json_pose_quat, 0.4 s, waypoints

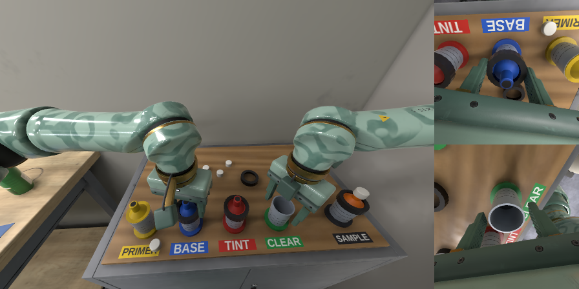R 356 -175 79, -4 7 -100, -85 -53 0, 67. L 358 54 94, 0 0 -100, 26 96 0, 58. Base. Camera 179 -5 420, 79 -4 -62, -6 -100 0
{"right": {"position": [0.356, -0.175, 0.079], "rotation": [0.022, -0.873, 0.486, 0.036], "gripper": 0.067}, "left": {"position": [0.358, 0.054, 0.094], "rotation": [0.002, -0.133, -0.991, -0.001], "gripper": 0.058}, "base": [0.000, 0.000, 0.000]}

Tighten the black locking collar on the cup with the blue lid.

{"right": {"position": [0.370, -0.186, 0.113], "rotation": [0.022, -0.870, 0.492, 0.033], "gripper": 0.064}, "left": {"position": [0.358, 0.054, 0.092], "rotation": [-0.001, -0.531, -0.848, -0.003], "gripper": 0.048}}
